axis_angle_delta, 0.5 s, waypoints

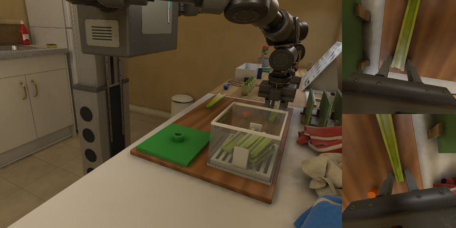R 532 121 33, 2 14 -99, 99 -14 0, 32. L 555 289 33, -2 -14 -99, -99 14 0, 39. Base. Camera 501 -726 318, -37 86 -35, 91 40 3

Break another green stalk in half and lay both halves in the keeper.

right position: -0.1 -0.1 1.3; rotation: 0.20 -0.98 -0.06 0.2; gripper: 1.4
left position: -0.1 -0.2 1.2; rotation: 0.29 -0.93 0.23 0.1; gripper: 2.8
base: 0.0 0.0 0.0
